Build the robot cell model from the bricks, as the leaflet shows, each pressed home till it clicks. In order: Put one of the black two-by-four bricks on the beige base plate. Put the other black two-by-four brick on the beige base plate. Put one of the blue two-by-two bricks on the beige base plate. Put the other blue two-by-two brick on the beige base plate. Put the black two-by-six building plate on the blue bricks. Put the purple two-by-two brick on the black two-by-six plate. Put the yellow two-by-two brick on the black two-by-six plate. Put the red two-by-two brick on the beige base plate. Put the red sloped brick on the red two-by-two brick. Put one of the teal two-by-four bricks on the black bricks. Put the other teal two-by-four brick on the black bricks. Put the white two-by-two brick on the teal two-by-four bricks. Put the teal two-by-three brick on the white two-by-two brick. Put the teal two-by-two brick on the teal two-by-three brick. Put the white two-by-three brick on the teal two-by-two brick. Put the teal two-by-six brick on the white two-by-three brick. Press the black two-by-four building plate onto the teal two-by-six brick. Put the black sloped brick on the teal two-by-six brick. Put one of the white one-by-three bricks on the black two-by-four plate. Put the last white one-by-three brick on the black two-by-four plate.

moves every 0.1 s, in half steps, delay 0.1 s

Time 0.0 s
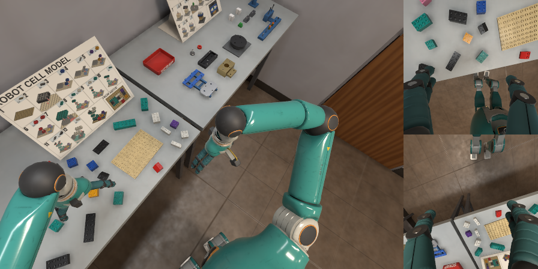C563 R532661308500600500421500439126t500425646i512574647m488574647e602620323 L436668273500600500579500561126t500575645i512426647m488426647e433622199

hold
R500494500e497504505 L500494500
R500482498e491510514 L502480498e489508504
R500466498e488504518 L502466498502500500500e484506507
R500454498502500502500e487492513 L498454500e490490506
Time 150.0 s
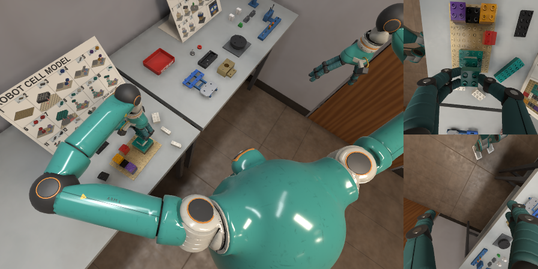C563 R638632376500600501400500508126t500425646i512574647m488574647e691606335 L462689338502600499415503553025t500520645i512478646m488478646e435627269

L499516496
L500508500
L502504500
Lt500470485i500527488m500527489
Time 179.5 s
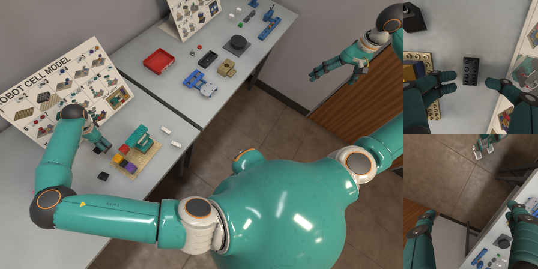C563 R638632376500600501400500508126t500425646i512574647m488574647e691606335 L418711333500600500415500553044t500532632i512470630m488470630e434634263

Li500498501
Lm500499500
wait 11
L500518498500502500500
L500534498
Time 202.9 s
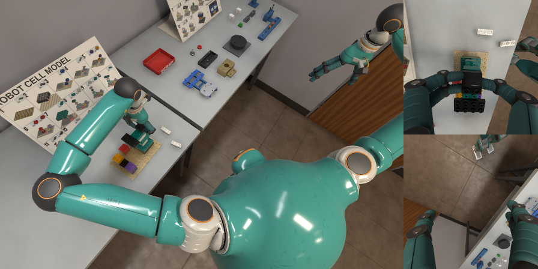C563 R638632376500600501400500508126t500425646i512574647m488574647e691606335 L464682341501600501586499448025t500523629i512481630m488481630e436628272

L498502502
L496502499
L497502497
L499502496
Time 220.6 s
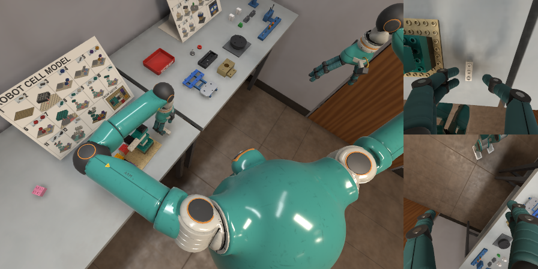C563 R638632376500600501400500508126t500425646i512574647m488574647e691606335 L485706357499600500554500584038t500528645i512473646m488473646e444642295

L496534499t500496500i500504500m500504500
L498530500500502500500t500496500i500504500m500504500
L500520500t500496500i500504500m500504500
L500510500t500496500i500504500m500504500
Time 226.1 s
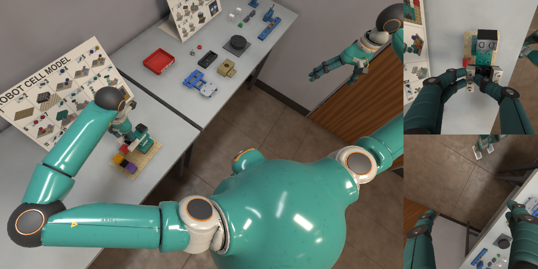C563 R638632376500600501400500508126t500425646i512574647m488574647e691606335 L451676329493600504584509447009t500513644i512486646m488487646e435620255

hold
L502502502
L502504500
hold
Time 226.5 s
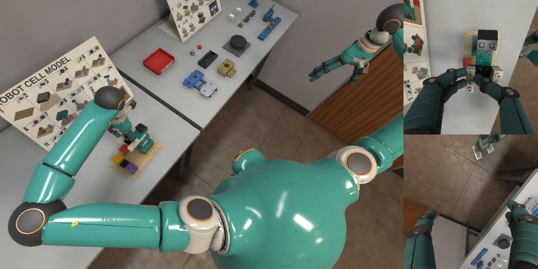C563 R638632376500600501400500508126t500425646i512574647m488574647e691606335 L451676329493600504584509447009t500513644i512487646m488487646e435620255

hold
L500506500
L502508502
L502508502
L502508502
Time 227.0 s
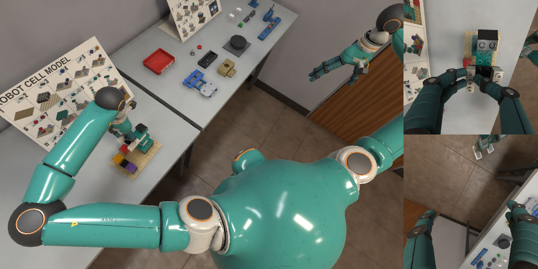C563 R638632376500600501400500508126t500425646i512574647m488574647e691606335 L451676329492600504584509447009t500513644i512487646m488487646e435621256

L502508500
L502510500
hold
hold
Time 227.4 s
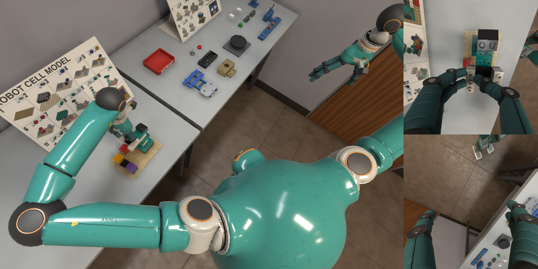C563 R638632376500600501400500508126t500425646i512574647m488574647e691606335 L451676329492600505584509447009t500513644i512486646m488487646e435621255

L502504500t500479489i500519491m500520491
L500500500500500500500t500493497i500507498m500507498
L500498500t500501500i500499500m500499500
L500496500t500502500i500498500m500498500
L500484500t500503500i500497500m500497500
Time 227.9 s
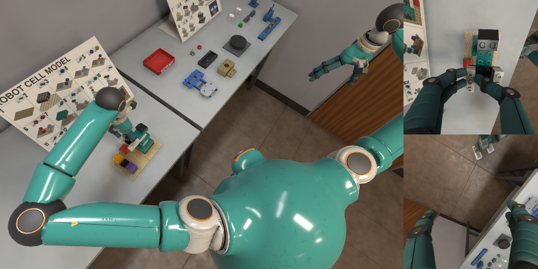C563 R638632376500600500400500508126t500425646i512574647m488574647e691606335 L451676329492600505584509447012t500515644i512485646m488485646e435620255

L498466500t500503500i500497500m500497500
L486444497500500498500i500497500m500497500
L471430491498500498500t500503501i500497500m500497500
L449430482497500495500t500503501m500497500
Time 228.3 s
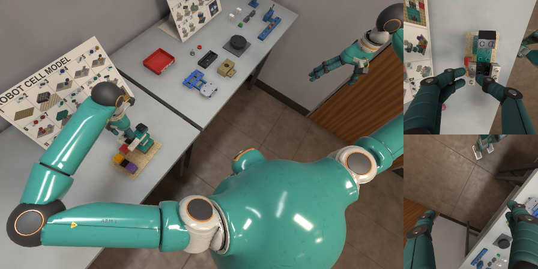C563 R638632376500600501400500508126t500425646i512574647m488574647e691606335 L449667329493600505585508447019t500518644i512482646m488482646e436617254

L428438475495500493500t500503501i500498500
L427450477494500492500
L438460482495500493500t500502500
L458472488497500495500
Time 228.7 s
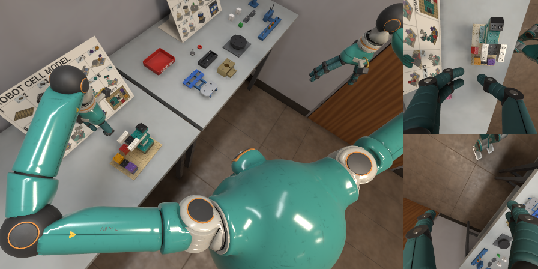C563 R638632376500600501400500508126t500425646i512574647m488574647e691606335 L435654324499600501585502447024t500521645i512480646m488480646e436615251

L471480491t500501500
L487492495
hold
hold
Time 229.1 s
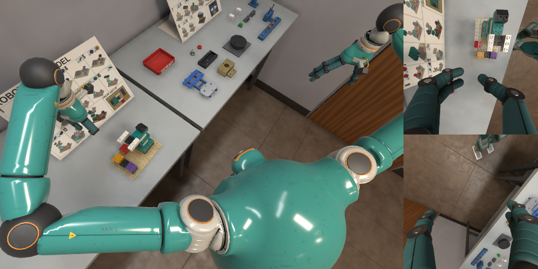C563 R638632376500600501400500508126t500425646i512574647m488574647e691606335 L430650322500600501585500447025t500522645i512480646m488480646e436615251

hold
hold
hold
hold
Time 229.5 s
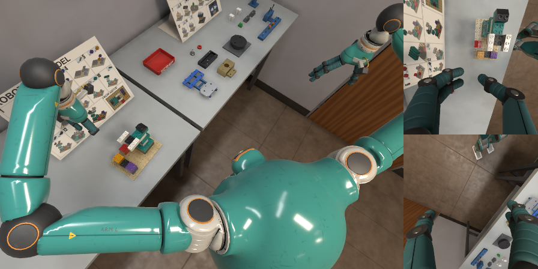C563 R638632376500600501400500508126t500425646i512574647m488574647e691606335 L430651322500600500585500447025t500522645i512480646m488480646e436615251

hold
hold
hold
hold
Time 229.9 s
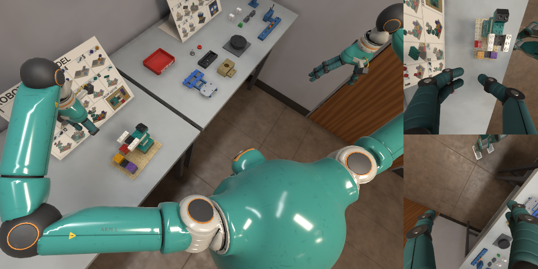C563 R638632376500600501400500508126t500425646i512574647m488574647e691606335 L430651322500600500585500447025t500522645i512480646m488480646e436615251

done
